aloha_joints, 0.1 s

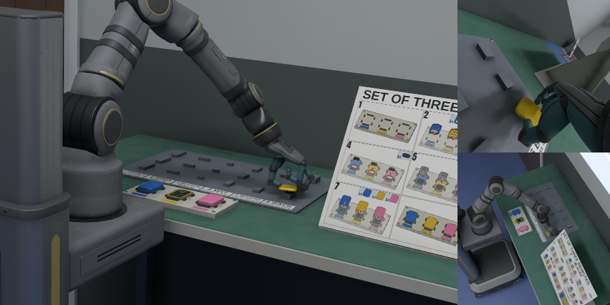R joints -6 33 -28 107 -37 29 91, 474 -224 19, 0 0 -100, 23 -97 0, 21, tips 14 16 91, 14 61 91, 5 37 54. Torso joints 485. Base. Camera -993 -824 503, 86 44 -25, 47 -88 6
[-0.098, 0.577, -0.490, 1.865, -0.643, 0.503, 1.592, 0.26, 0.014, 0.016, 0.091, 0.014, 0.061, 0.091, 0.005, 0.037, 0.054, 0.485, 0.000, 0.000, 0.000]

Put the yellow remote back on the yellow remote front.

[-0.149, 0.505, -0.512, 1.919, -0.658, 0.545, 1.619, 0.07, 0.013, 0.019, 0.089, 0.015, 0.056, 0.090, 0.005, 0.038, 0.053, 0.485, 0.000, 0.000, 0.000]
